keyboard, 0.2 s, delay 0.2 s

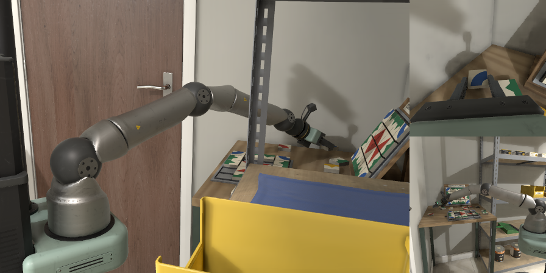R 455 397 1390, 80 47 38, 43 0 -90, 47. Base. Camera 443, 1 27 96, 100 -3 0

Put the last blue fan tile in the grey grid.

> a44 r3 s27 e5 x10
